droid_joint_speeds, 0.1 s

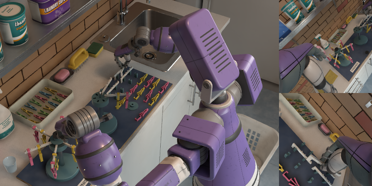R joints 73 53 -60 82 60 -64 13, 576 -324 147, -1 -11 -99, 98 19 -3, 1, tips 15 37 125, 25 53 125, 7 54 125, -10 43 56. L joints 91 82 -29 101 102 -105 1, 329 399 449, 0 0 -100, -92 39 0, 90, tips 15 6 124, 23 -99 125, 6 -99 125, -10 -40 66. Torso joints 533. Base. Camera -263 1072 1477, 35 -65 -68, -88 -48 1

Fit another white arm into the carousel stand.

[0.41, -0.40, -0.05, -0.15, 0.09, -0.44, -0.58, 1.00, 0.000, 0.000, 0.000, 0.000, 0.000, 0.000, 0.000, 0.000, 0.000, 0.000, 0.000, 0.000, 0.00, 0.00, 0.00, 0.00, 0.00, 0.00, 0.00, 0.06, 0.000, 0.000, 0.000, 0.000, 0.000, 0.000, 0.000, 0.000, 0.000, 0.000, 0.000, 0.000, 0.000, 0.000, 0.000, 0.00]
